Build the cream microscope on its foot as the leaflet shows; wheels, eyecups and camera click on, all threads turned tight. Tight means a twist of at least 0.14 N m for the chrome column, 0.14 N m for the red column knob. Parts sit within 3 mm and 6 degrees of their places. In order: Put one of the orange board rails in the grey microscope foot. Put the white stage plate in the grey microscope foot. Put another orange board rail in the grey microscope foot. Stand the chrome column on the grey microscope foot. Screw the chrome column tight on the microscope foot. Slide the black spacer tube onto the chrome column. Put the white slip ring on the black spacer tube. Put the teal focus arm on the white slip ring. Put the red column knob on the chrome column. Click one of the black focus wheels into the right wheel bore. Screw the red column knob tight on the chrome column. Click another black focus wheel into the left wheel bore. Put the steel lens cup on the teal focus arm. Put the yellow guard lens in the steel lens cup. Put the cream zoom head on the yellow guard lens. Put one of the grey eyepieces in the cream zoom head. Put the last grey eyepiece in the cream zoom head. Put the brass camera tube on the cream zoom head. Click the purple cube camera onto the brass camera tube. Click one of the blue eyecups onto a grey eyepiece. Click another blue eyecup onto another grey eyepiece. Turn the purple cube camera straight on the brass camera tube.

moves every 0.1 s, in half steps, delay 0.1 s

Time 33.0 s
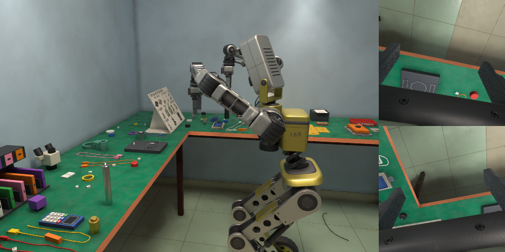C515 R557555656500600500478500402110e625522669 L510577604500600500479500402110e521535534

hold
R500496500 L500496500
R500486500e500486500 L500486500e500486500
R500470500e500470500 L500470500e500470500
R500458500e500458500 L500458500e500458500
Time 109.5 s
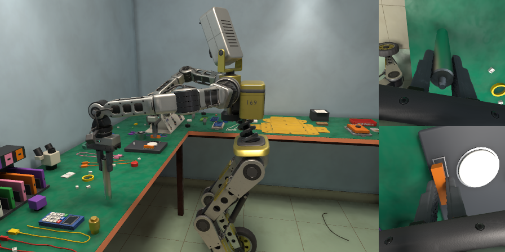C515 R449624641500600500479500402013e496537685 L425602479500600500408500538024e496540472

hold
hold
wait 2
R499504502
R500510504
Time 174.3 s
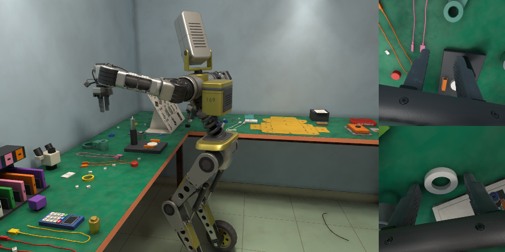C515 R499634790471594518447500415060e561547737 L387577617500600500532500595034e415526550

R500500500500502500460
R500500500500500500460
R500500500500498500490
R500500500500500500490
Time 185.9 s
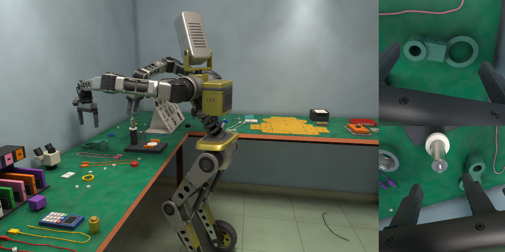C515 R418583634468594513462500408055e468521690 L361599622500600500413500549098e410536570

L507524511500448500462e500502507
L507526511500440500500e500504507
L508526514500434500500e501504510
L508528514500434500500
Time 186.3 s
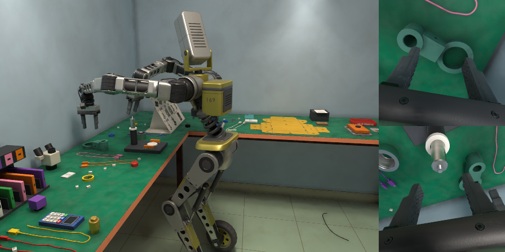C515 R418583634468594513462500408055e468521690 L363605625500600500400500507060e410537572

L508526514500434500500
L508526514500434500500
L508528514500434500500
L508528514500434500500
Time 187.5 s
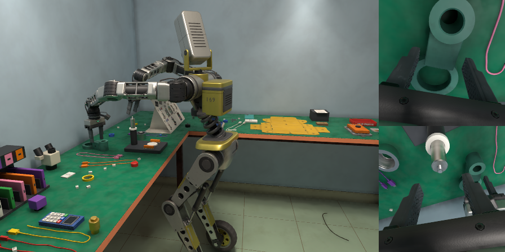C515 R418583634468594513462500408055e468521690 L367626631501600500451500413060e411547579

L500544500
L498532499
L500516500
L500504500500500500460
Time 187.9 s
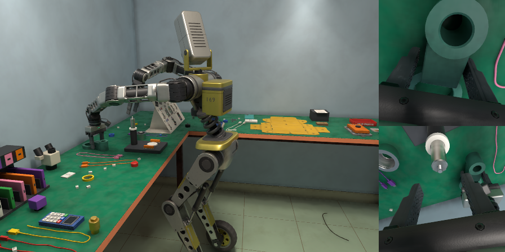C515 R418583634468594513462500408055e468521690 L367633631501600500450500413060e411552581

L500500500500500500460
L500500500500500500460
L500500500500500500490
L500500500500500500490
L500500500500500500490
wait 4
R500480500 L500466500e499472490
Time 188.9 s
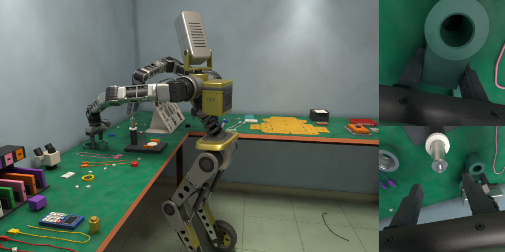C515 R418583634468594513462500408055e468521690 L367633631501600500450500413044e411552581

R500464500 L500428500e494448483
R502470501 L497396501e499436478
R503490499 L500386500e499438481
R500500500 L500384500e503440483
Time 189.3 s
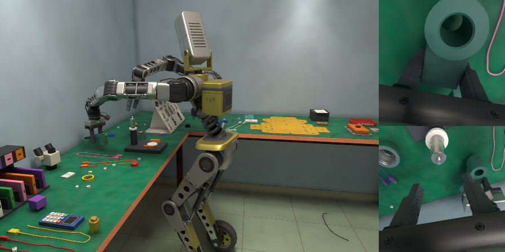C515 R418578634468594513462500408055e469519690 L367618631500600500450500413044e410540577

L501384503e507442488
L500386500e508446493
L500386500e511448497
L500390500e512452503
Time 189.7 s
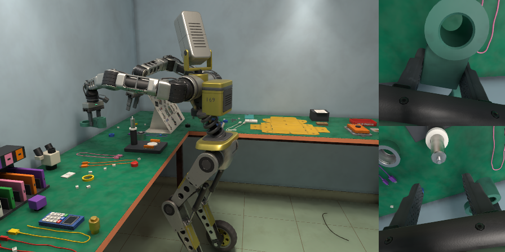C515 R418578634468594513462500408055e469519690 L367594631501600500450500413044e412528575

L499396502
L500418500
L500442500
L500470500
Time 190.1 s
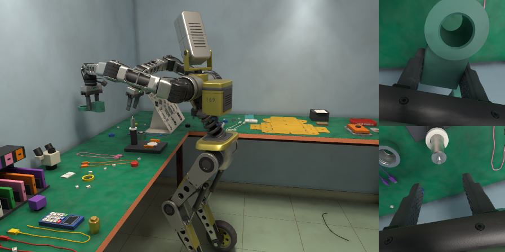C515 R418578634468594513462500408055e469519690 L367574631501600500450500413044e414521577

hold
hold
hold
hold
B496500498
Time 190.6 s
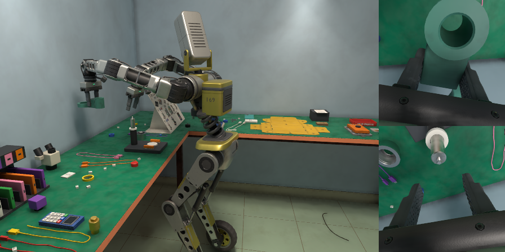C515 R418578634468594513462500408055e469519690 L367572631501600500450500413044e414521577

B487500492
B475500484
B462501476
L504494500 B451501470
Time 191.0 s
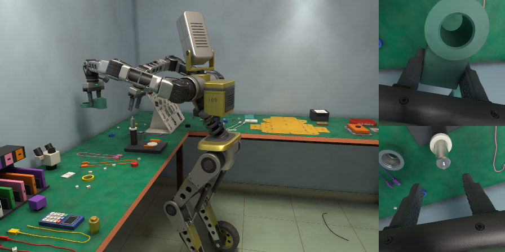C515 R425579634469594514459500409055e481519688 L374572633501600500447500415044e421521577

R503498499 L504494500 B443502465
B438502462
L502496501 B436502461
B438502462
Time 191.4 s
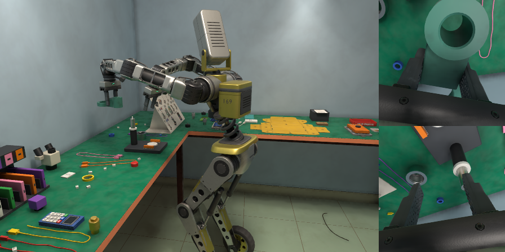C515 R450578632470594517449500414055e512519679 L399572636501600500439500421044e441521575

B444502465
B451502469
B461501475
L498498499 B473501483
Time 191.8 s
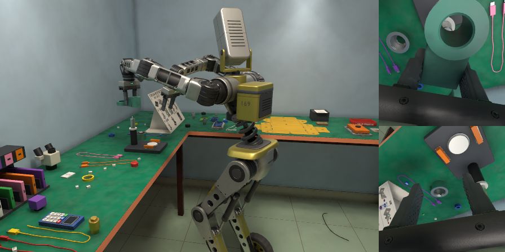C515 R472578627472594520441500419055e537519668 L422572636500600500431500428044e456521572

B487500491
R497502501 L496500500
R497502501
hold
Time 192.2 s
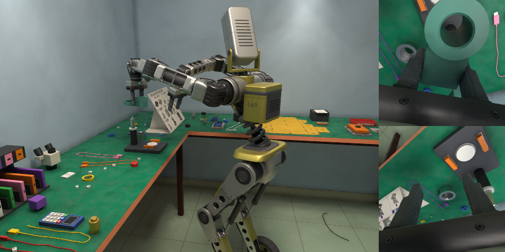C515 R477578626473594521439500421055e541519667 L427572636500600500429500429044e459521572

hold
hold
hold
hold
L501500498500518500500
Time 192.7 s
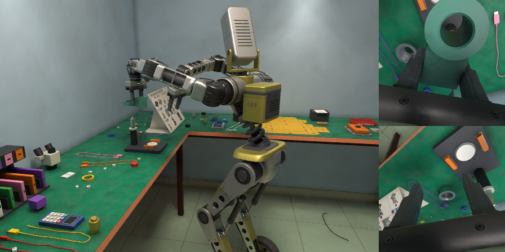C515 R477578626473594521439500421055e541519666 L427572636501600500429500429044e459521572

L502502497500538500500
L503504495500554500500
L506504494500566500500
L506506494500572500500e495504488
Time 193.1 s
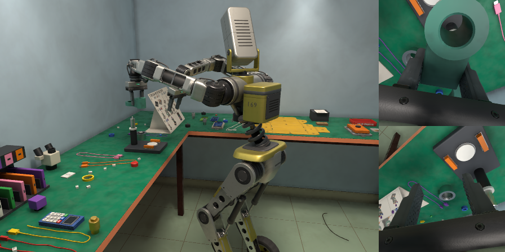C515 R477578626473594521439500421055e541519666 L428573636500600500411500454044e458523570

L506508494500572500500e496502491
L506508494500572500500e494506490
L506506494500572500500e494506490
L506506494500572500500e496502491
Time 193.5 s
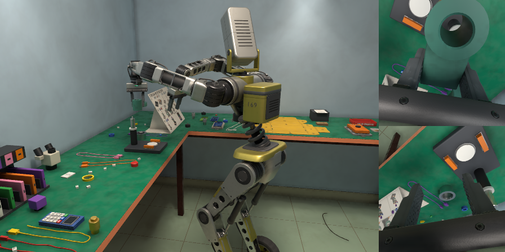C515 R477578626473594521439500421055e541519666 L429575634500600500400500507044e456524568

L505506496500572500500
L503504495500572500500
L504506493500572500500
L506506494500572500500
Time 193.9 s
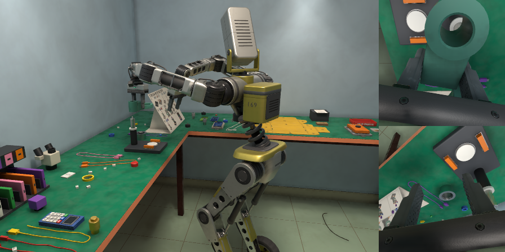C515 R477578626473594521439500421055e541519666 L430577633500600500418500557044e455526566

L505506496500572500500e497504494
L505504496500572500500
L503504495500572500500
L503506495500572500500e497504494
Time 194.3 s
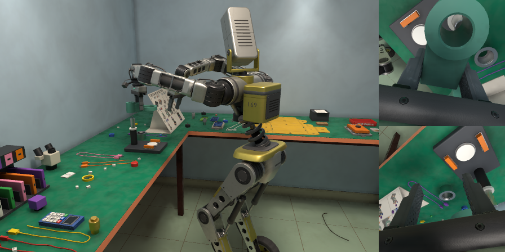C515 R477578626473594521439500421055e541519666 L431579632500600500459500591044e454527564

L502506497500572500500
L504504498500570500500
L505508496500562500500
L505524496500538500500
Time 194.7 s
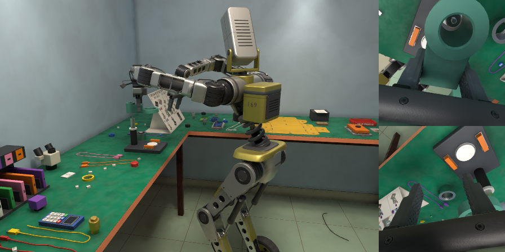C515 R477578626473594521439500421055e541519666 L431581631500600500510500599044e454529563

L503538495500514500500e496512491
L503530495e497506494
hold
hold
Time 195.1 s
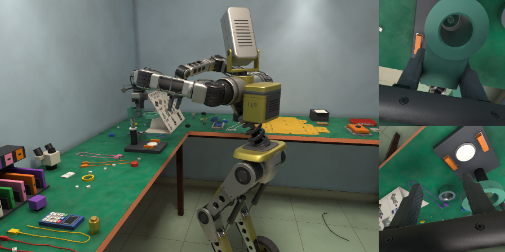C515 R477578626473594521439500421055e541519666 L432587630500600500522500598044e453531562

hold
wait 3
L499496502
hold
hold
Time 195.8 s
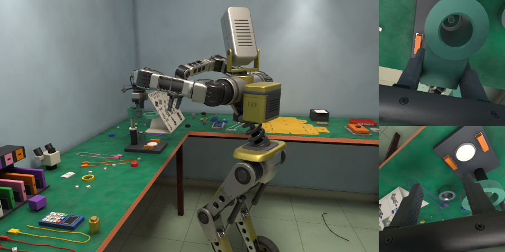C515 R477578626473594521439500421055e541519666 L432587631500600500521500598044e453531562

hold
L501502498
L501508498
L501512498
L501510498
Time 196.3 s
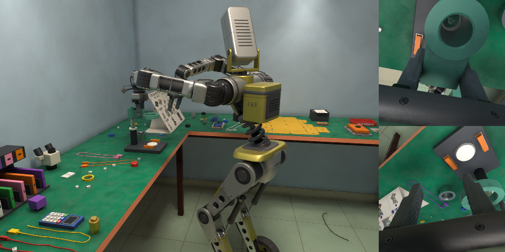C515 R477578626473594521439500421055e541519666 L432588631500600500521500598044e453532562

L500508500
L500506500
L502504501
hold
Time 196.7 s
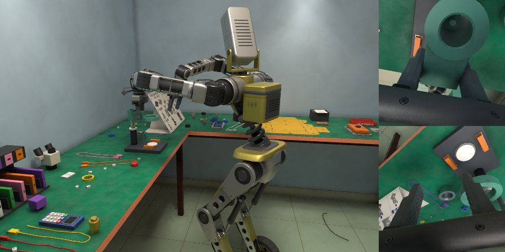C515 R477578626473594521439500421055e541519666 L432591631500600500521500598044e452533562

hold
L500496500
L500500500
L500518500
L500538500
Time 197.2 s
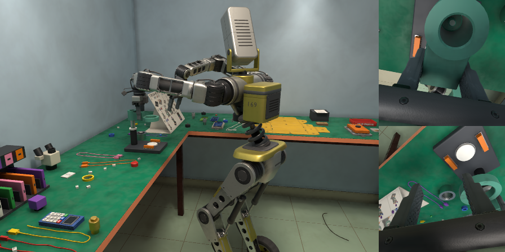C515 R477578626473594521439500421055e541519666 L432593631500600500521500598044e452533562

L500546500
L500544500502502501500
L501532498
L500518500
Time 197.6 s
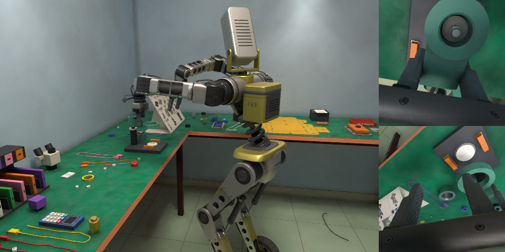C515 R477578626473594521439500421055e541519666 L432602630500600500522500598044e452538561

hold
L502498501
hold
hold
L500500500500500500512
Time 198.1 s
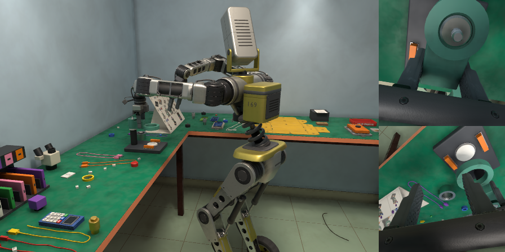C515 R477578626473594521439500421055e541519666 L432603631499600500522500598044e452539562

Le502490501
hold
L500500500
L501498498
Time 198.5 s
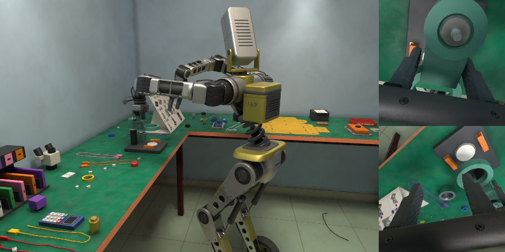C515 R477578626473594521439500421055e541519666 L432603631499600500522500598056e452537562

L500484500
L500466500
L500442500
L501426498
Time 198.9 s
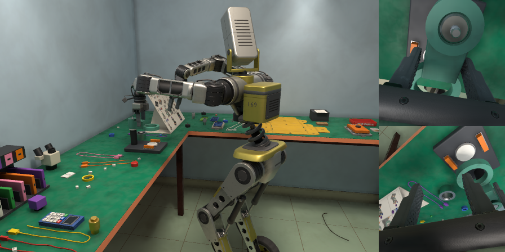C515 R477578626473594521439500421055e541519666 L432598631499600500522500598056e452535561

L500430500
L500446500
L500472500
L500490500
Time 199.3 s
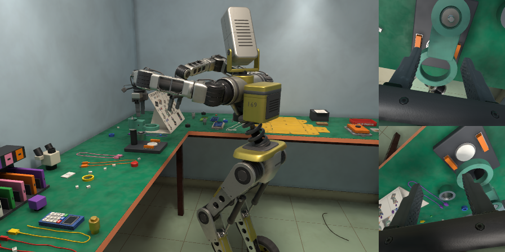C515 R477578626473594521439500421055e541519666 L432585631499600500522500598056e453530561

hold
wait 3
L500502500
hold
L500502500
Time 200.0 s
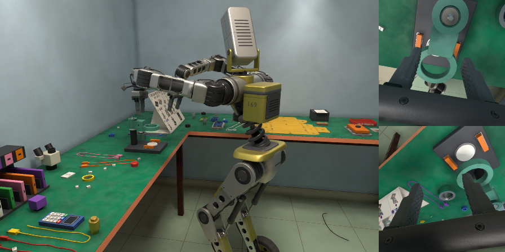C515 R477578626473594521439500421055e541519666 L432585630499600500522500598056e453530561

hold
hold
hold
L498500464500500500540
L495500425500500500540e488496424
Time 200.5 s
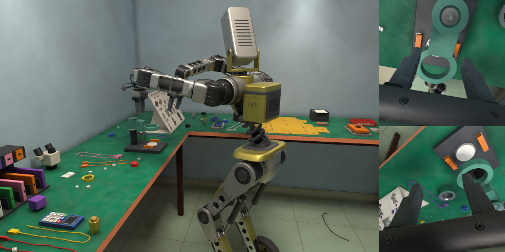C515 R477578626473594521439500421055e541519666 L432585628499600500522500598061e452530558

L491498396500498500540e491494400
L493500385500500500518e497502390
L493508380e504512385
L493518380e512518391
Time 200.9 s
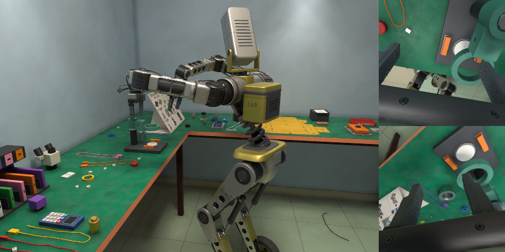C515 R477578626473594521439500421055e541519666 L430585604499600501522500598110e452531535

L493538388
L493556397498500499500
L494576411
L496592424
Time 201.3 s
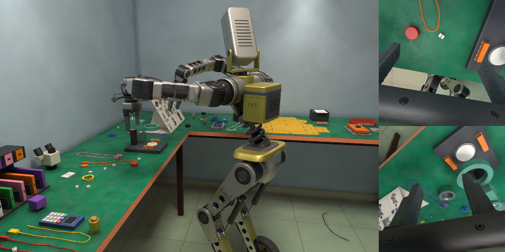C515 R477578626473594521439500421055e541519666 L429597582499600500522500598110e456538515

L496602435
L495602444
L497584457
L497560468
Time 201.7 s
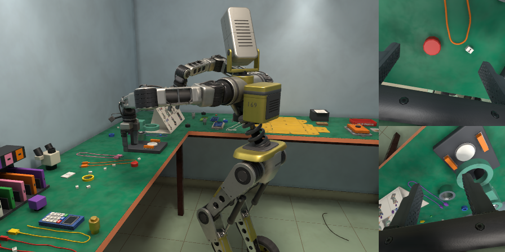C515 R477578626473594521439500421055e541519666 L428617570500600500522500598110e460544507

L498530483
hold
hold
hold
hold
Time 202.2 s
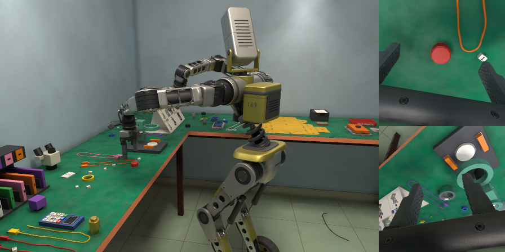C515 R477578626473594521439500421055e541519666 L428621567499600500522500598110e460545506

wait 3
L514522499501500498460
L524546498501498498460e497504501
L521554496500498500463e495502504
L512546500500500500500
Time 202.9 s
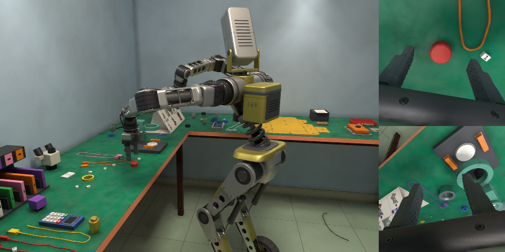C515 R477578626473594521439500421055e541519666 L431627567500600500521500598070e460546507

L504536500
L500524500
L500512500
hold
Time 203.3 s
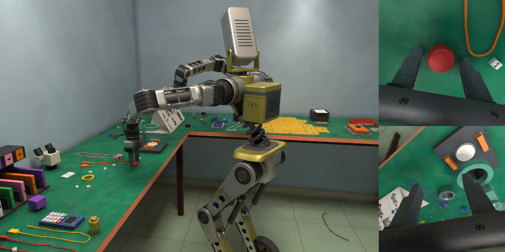C515 R477578626473594521439500421055e541519666 L432634567500600500521500598052e459547509

hold
L500500500500500500460
L500500500500500500460
L500500500500500500462
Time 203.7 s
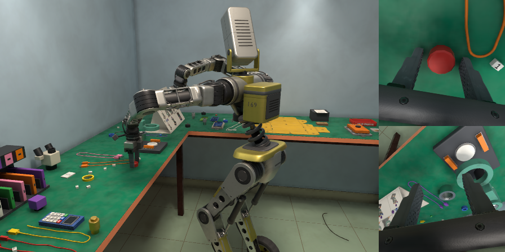C515 R477578626473594521439500421055e541519666 L432634567500600500521500598035e459547509

hold
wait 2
R506512529502504501540 L500476500
R513526558503510502540 L500456500
R519538587506516501540 L499464502
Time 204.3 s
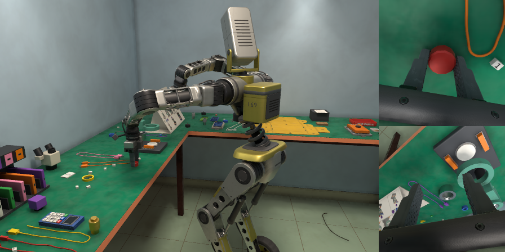C515 R478580630473593523437501422085e543520670 L432631567500600500521500598035e460546507

R522544603508518502500
R525548609510518503500e543512550
R524548611509518505500 L500500500
R524546611509520505500
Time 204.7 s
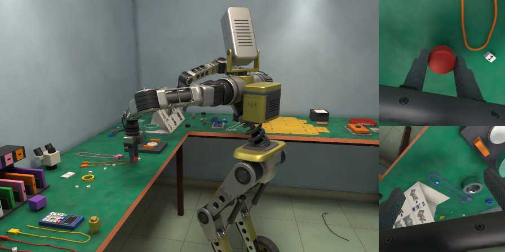C515 R483590652474591532428503431110e552523681 L432628567500600500521500598035e460546507

R524548611509520505500
R525548609510518506500e538518534
R525548609510518506500
R524546611510518506500
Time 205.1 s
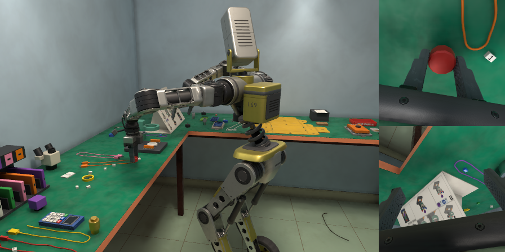C515 R488600675475588541419504442110e560528689 L432628567500600500521500598035e460546507

R524546611509518505500
R524546611509518505500
R525546609509518508500e530528520
R525548609511518509500e528526516
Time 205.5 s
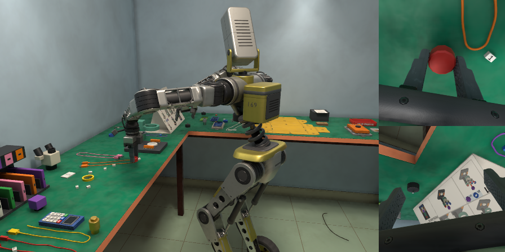C515 R493610699478584550411504454110e568535694 L432628567500600500521500598035e460546507

R525546609511516509500e524530514
R523544604509516508500e519532511
R521540595508514507500e512530507
R514530568506510506500
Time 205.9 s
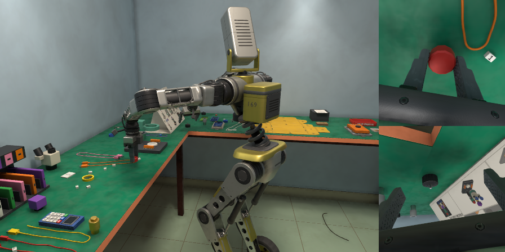C515 R498620722480579558406502466110e572542697 L432628567500600500521500598035e460546507

R508518542504506505500
R505506519503504502500
hold
R499500497500500500500
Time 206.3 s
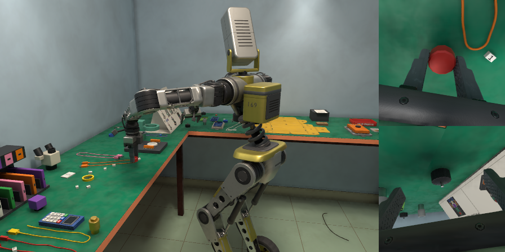C515 R500623731481576562405500470110e572544697 L432628567500600500521500598035e460546507

hold
hold
hold
R495498516498478499460
